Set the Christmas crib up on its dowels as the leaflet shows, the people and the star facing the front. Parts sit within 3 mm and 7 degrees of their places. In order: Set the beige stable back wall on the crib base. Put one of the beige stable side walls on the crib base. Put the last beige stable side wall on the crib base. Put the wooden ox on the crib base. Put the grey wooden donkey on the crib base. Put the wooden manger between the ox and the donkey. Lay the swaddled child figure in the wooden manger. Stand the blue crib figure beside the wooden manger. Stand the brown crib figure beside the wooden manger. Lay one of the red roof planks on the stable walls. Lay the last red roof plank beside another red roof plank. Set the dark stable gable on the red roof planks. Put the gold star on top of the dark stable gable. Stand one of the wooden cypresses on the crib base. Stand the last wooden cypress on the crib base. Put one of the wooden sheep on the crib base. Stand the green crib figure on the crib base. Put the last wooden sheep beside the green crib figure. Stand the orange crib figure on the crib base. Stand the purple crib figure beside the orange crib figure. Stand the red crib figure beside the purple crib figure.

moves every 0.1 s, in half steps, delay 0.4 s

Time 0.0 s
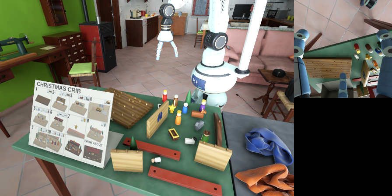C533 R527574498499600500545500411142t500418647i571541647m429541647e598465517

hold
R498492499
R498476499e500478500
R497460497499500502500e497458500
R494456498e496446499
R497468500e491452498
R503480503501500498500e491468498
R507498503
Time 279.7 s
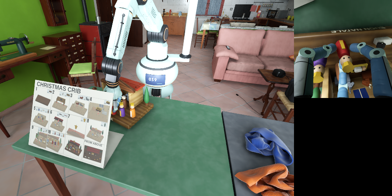C533 R453622416487598512460484590037t500475646i523513647m476514647e485492455

hold
R500482500t500490500i509505500m492505500
R500460500
R500438500
R498424499498500499500
R493408492492500491500
R490400487487500484500
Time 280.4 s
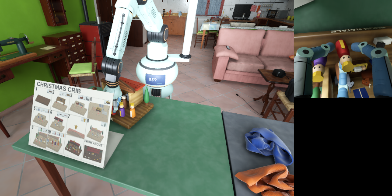C533 R453621415487598512460483590044t500470647i525515647m474515647e486491456

R487404487485500483500
R487414487487500484500
R492428488493500489500
R493446492498500496500
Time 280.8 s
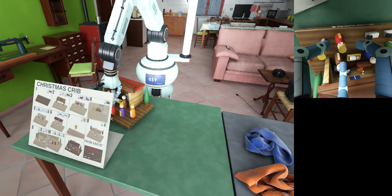C533 R453604415489599509459487590059t500462647i533519647m467519647e488481463

R498472496
R498490499
hold
hold
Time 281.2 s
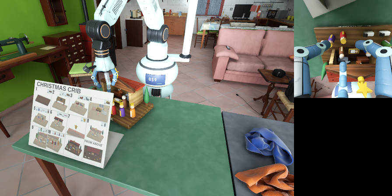C533 R451586412500600500458500591060t500462647i533519647m467519647e489474472

hold
hold
hold
hold
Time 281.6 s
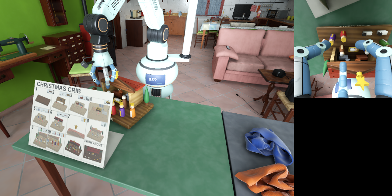C533 R450582411500600500458500591060t500462647i533519647m467519647e489473473

hold
hold
hold
hold
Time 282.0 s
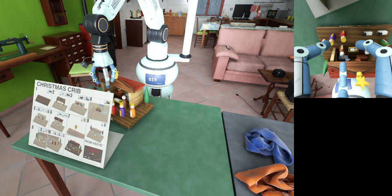C533 R450582411500600500458500591060t500462647i533519647m467519647e489473473

hold
hold
hold
hold
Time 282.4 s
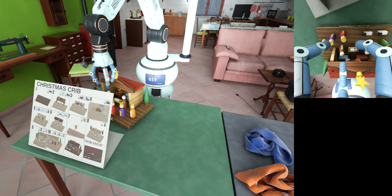C533 R450582411500600500458500591060t500462647i533519647m467519647e489473473

done
